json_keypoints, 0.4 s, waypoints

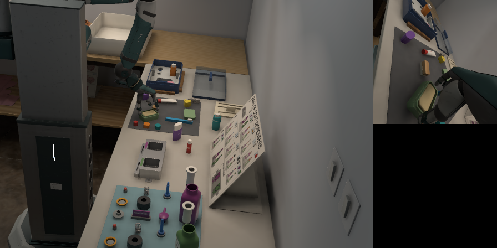R 160 -357 45, -22 -16 -96, 58 -81 1, 53, tips 15 1 124, 15 93 126, 6 43 73. Base. Camera -1600 -419 1026, 86 -6 -51, -1 -100 10
{"arm": {"points": [185.9, -337.9, 160.5, 138.4, -327.9, 44.9, 180.7, -387.1, 45.3], "thumb": [14.8, 0.6, 124.5], "index": [15.0, 93.3, 125.6], "middle": [6.3, 43.3, 73.5]}, "base": [0.0, 0.0, 0.000]}

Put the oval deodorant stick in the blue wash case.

{"arm": {"points": [167.1, -393.0, 202.8, 133.6, -375.1, 83.5, 164.3, -439.6, 86.6], "thumb": [14.8, 3.0, 124.5], "index": [15.0, 90.7, 125.6], "middle": [6.3, 43.7, 73.5]}, "base": [0.1, 0.0, 0.000]}
